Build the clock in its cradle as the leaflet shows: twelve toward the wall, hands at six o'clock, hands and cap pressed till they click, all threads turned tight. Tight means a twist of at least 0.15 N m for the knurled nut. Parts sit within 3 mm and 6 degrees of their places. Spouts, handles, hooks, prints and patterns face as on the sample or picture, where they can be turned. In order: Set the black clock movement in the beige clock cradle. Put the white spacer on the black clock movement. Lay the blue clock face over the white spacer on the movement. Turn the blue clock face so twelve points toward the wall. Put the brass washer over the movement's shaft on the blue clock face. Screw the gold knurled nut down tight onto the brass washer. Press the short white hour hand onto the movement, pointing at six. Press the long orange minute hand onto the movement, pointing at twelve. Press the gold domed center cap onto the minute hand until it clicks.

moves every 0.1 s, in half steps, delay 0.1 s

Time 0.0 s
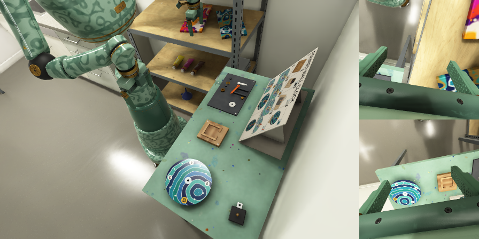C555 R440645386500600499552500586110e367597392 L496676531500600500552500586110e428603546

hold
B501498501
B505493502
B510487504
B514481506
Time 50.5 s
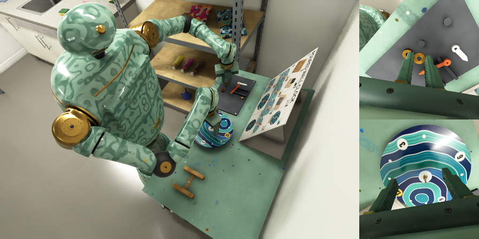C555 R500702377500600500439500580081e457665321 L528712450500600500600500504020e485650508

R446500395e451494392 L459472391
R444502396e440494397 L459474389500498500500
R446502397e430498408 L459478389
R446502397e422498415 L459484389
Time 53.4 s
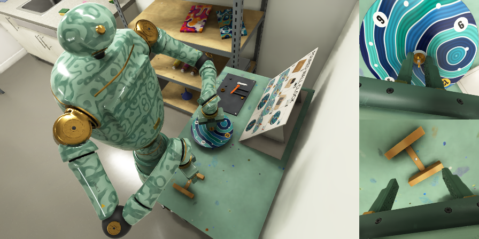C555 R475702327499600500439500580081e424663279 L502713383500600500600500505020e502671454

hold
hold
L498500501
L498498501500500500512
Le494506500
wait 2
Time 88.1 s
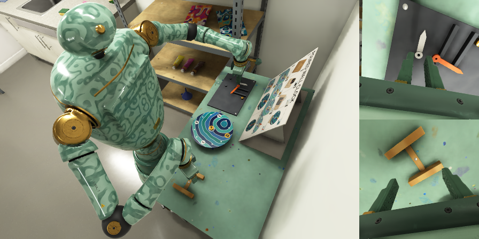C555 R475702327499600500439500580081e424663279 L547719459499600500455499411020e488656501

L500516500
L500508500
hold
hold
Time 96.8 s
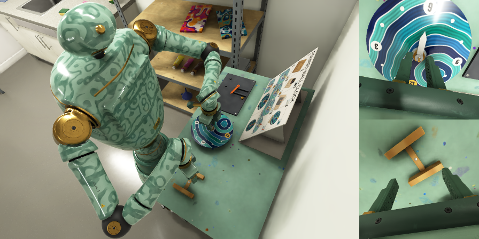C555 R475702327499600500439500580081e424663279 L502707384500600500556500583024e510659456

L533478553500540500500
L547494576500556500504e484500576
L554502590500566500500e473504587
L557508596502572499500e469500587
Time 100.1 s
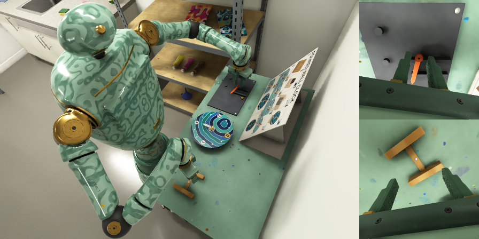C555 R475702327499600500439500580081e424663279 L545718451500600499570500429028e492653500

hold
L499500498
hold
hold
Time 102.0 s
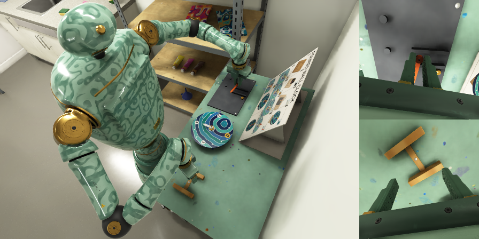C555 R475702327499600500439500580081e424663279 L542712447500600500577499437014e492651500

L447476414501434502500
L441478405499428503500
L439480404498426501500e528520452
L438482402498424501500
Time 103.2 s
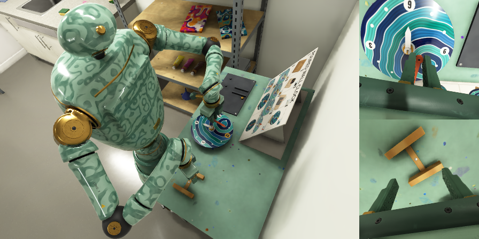C555 R475702327499600499439500580081e424663279 L504702387500600500562500578014e511655460

L489498483498484501500
hold
hold
hold
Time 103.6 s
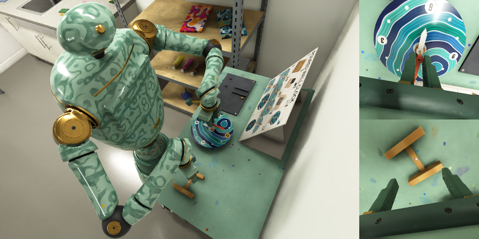C555 R475702327499600500439500580081e424663279 L502701383500600500554500584014e512655455

hold
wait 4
L499502503
L499504503
L499508503
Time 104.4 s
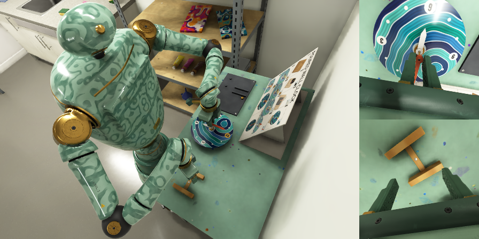C555 R475702327499600500439500580081e424663279 L502702384500600500554500584014e512655455

L501510502
L500512500
L498512501
L498512501
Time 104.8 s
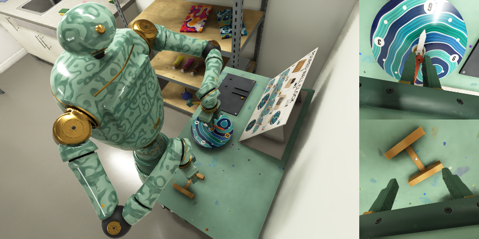C555 R475702327499600500439500580081e424663279 L502704384500600500554500584014e511656456

L500510500500498500500
L500506500
L500506500
hold
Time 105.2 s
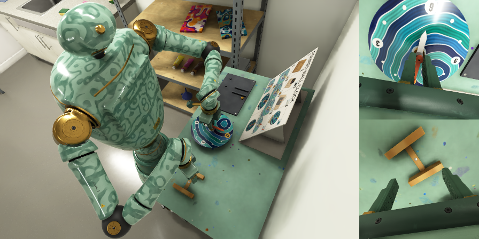C555 R475702327499600500439500580081e424663279 L502706384500600500553500585014e510658456

L498500501
hold
hold
L500506500
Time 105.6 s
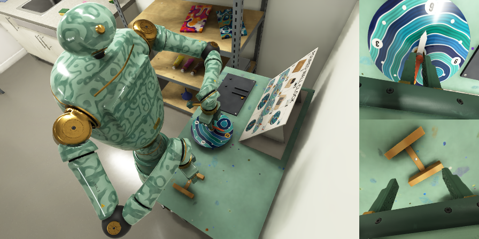C555 R475702327499600500439500580081e424663279 L502707384500600500553500585014e510658456

L500512500
L498518501
L498520501
L499524503
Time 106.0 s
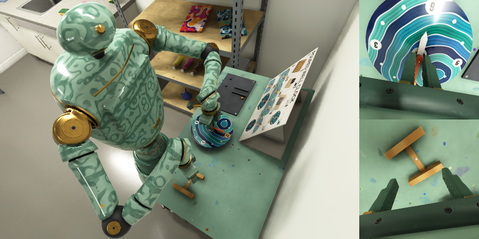C555 R474701327499600500439500580081e424663279 L502708384500600500553500585014e509659456

L499530503
hold
L499532503
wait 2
L499522503
L499514503
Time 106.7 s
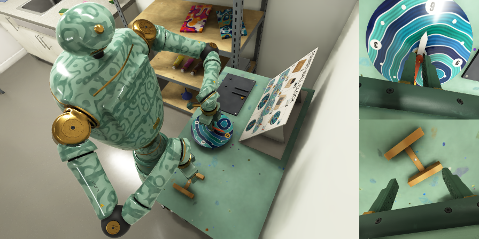C555 R474702327499600500439500580081e424663279 L502708384501600499553500585014e509659456

L499506503
L499498503
L499494503
L500492500
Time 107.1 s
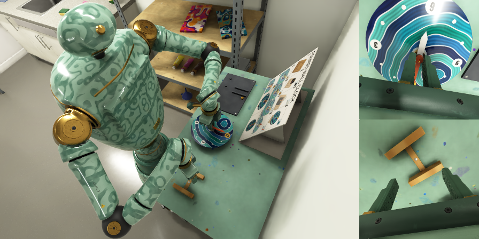C555 R475702327499600500439500580081e424663279 L502708384500600500553500585014e510659456

L500492500
hold
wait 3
L500500500
L500502500
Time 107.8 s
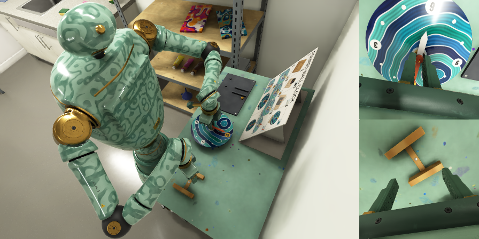C555 R475702327499600500439500580081e424663279 L502707384500600500553500585014e510658456

L498502501e496510500
hold
L500500500500500500511
hold
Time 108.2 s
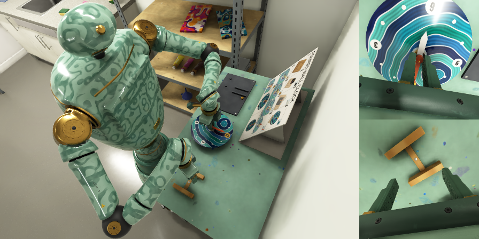C555 R475702327499600500439500580081e424663279 L502708384500600500553500585014e509660456

L498498501
L500488500500502500500
L504478505500504500500
L518472523500518500500
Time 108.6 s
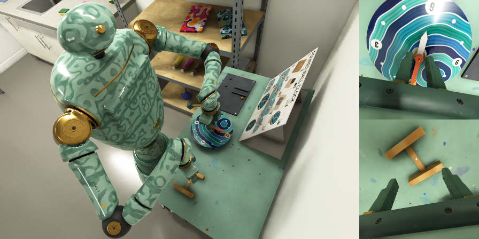C555 R475702327499600500439500580081e424663279 L502707384500600500554500584025e510659456

L536474541500536500500
L556488563500556500500
L573504582502572499503e477506576
L582514589502580499500e470510575
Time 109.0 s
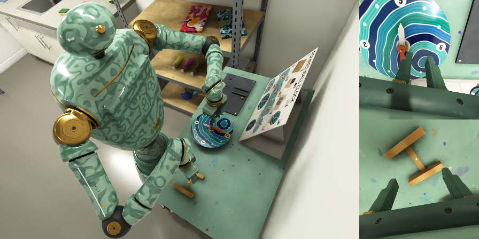C555 R475702327499600500439500580081e424663279 L510702392500600499574501567025e510656465

L582518589502580499500e469508567
L582522589502582499500
L580528590502582499500
L579530586499578498500
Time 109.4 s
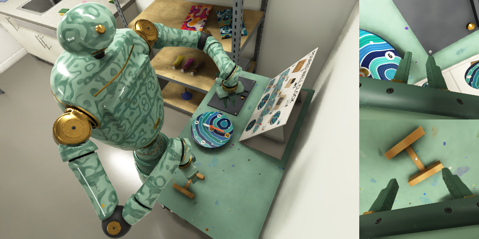C555 R475702327499600500439500580081e424663279 L529706412499600500599501512028e504657480

L574528580499574498500
L552520558501554497500
L533514538501536497500
L515506515502518499500
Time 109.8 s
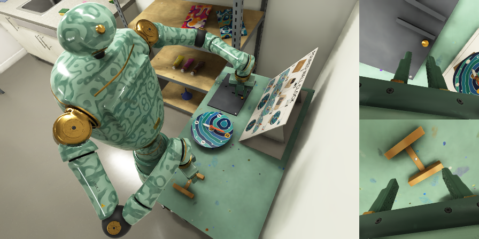C555 R475702327499600500439500580081e424663279 L544712429499600499592500461028e500658486

hold
hold
hold
L500500500
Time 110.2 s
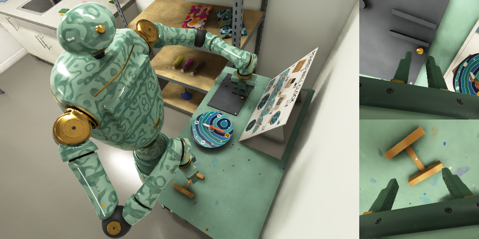C555 R475702327499600500439500580081e424663279 L546713431500600500589500454028e500658486

L500502500
L500506500
L499510498
L499520498
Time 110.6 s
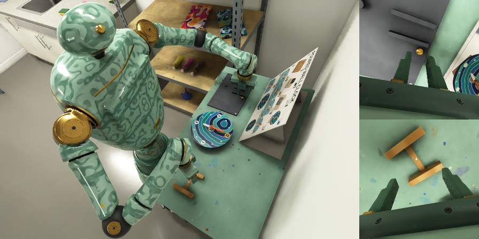C555 R475702327499600500439500580081e424663279 L546714431500600500589500454028e500658486

L500528500
L501530502
L500524500
L499516498
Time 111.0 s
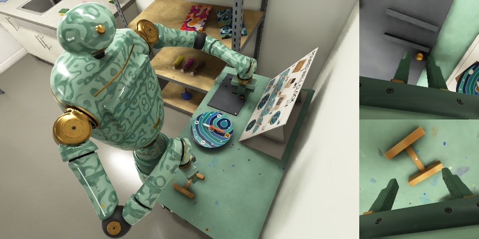C555 R475702327499600500439500580081e424663279 L546720431500600500589500454028e499661485

L500508500
hold
L498500501
hold
hold
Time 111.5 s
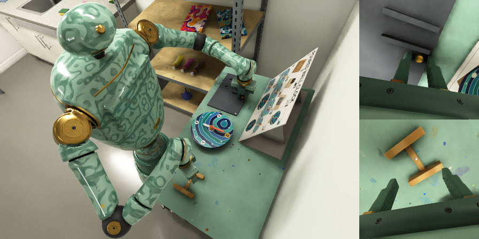C555 R475702327499600500439500580081e424663279 L546722431500600500589500454028e498662484

L500498500500500500472
hold
hold
hold
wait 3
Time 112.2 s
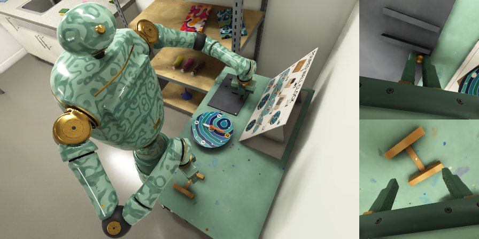C555 R475702327499600500439500580081e424663279 L546722431500600500589500454013e498662484

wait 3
L500492500
L497482499
L491468493
L482458482e503492503
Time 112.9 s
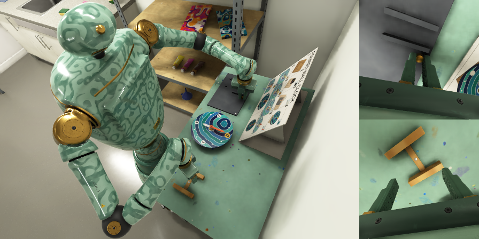C555 R475702327499600500439500580081e424663279 L546720430500600500589500454013e499661485

L464456461
L445462440
L433464426
L427466422
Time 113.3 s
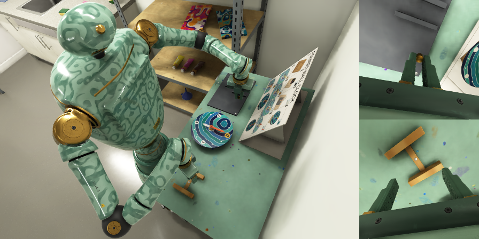C555 R475702327499600500439500580081e424663279 L539711422500600500589500454013e500659484

L426470420
L423476417498500501500
L423482417
L423486419e519508431
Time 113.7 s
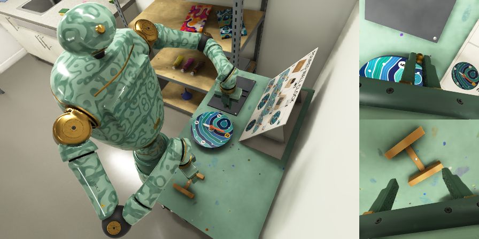C555 R475702327499600500439500580081e424663279 L522704404501600500589500454013e505659474

L426488420e516508424
L433490428e513504427
L449492445
L468494465
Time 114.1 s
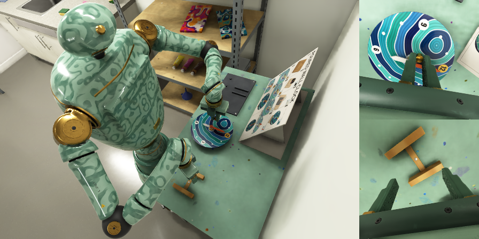C555 R475702327499600499439500580081e424663279 L506702387500600500589500454013e509660459

L486498486
hold
hold
hold
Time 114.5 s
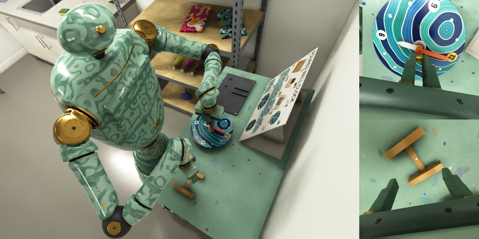C555 R475702327499600500439500579081e424663279 L502701383500600500589500454013e510660454

hold
L501502502
L499508503
L499510503
L499510503
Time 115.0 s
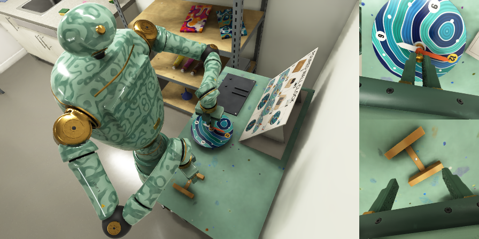C555 R475702327499600500439500580081e424663279 L502702383500600500589500454013e509660454

L498512501
L500512500
L500510500
L500506500
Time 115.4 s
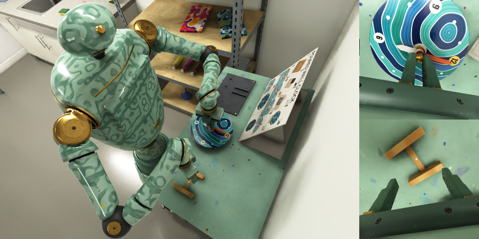C555 R475702327499600500439500580081e424663279 L502705383500600500589500454013e508662454

L500504500
hold
L498500501
hold
hold
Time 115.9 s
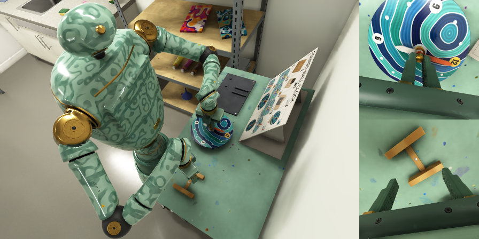C555 R475702327499600500439500580081e424663279 L502706383500600500589500454013e508663455

L500504500
L500510500
L498516501
L498522501
L498526501
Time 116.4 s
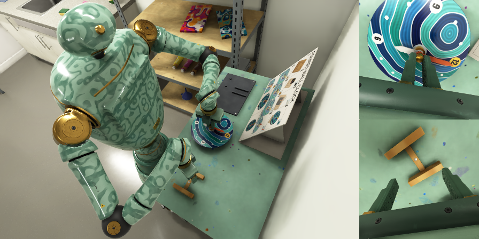C555 R474701327499600500439500579081e424663279 L502706383501600499589499454013e507663455

L500530500
hold
hold
hold
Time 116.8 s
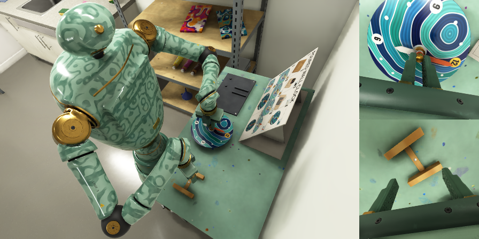C555 R474702327499600499439500580081e424663279 L502707383501600500589499454013e507663454

L498522501
L499514503e490514502
L498506501
L498498501
L500494500
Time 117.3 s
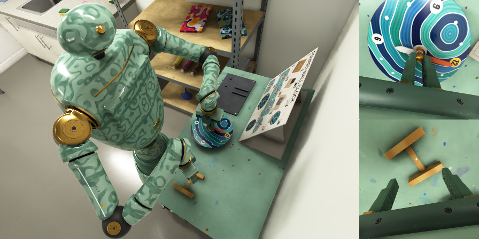C555 R475702327499600500439500580081e424663279 L502707383500600500589500454013e507664454

L500492500
hold
hold
hold
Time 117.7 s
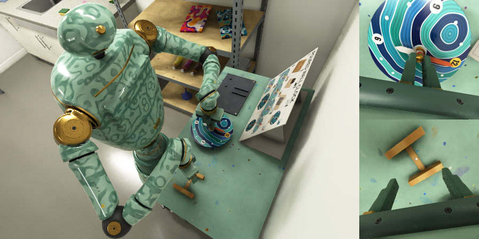C555 R475702327499600500439500580081e424663279 L502706383500600500589500454013e507663455

hold
hold
L498500501
L498502501500500500511
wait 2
L500500500
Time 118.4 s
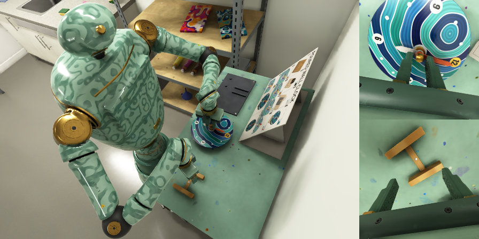C555 R475702327499600500439500580081e424663279 L502706383500600500589500454024e507663455

L500498500
L500488500
L499472503
L504450509
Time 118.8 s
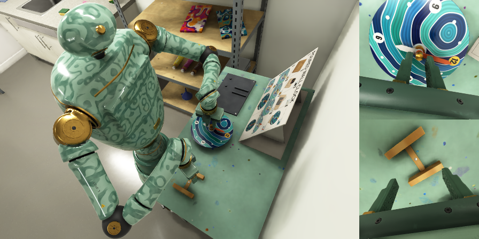C555 R475702327499600500439500580081e424663279 L502704383500600500589500454024e508662454

L507430517
L510424524e526442515
L513426527e521444519
L511442521
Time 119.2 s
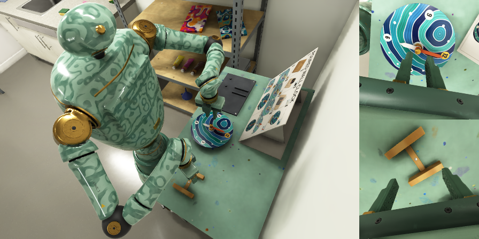C555 R475702327499600500439500580081e424663279 L504689387500600499589499454024e513652457

L505464513
L502484506
L501496502
hold
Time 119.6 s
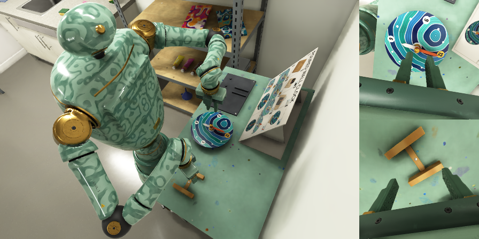C555 R475702327499600500439500580081e424663279 L505682390500600500589500454024e516644460

hold
hold
hold
hold
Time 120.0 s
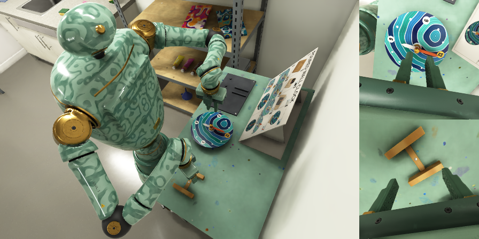C555 R475702327499600500439500580081e424663279 L505682390500600500589500454024e516644460

hold
hold
hold
hold
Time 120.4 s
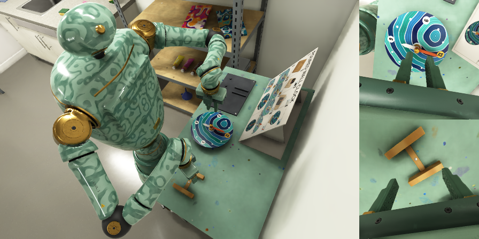C555 R475702327499600500439500580081e424663279 L505682390500600500589500454024e516644460

done
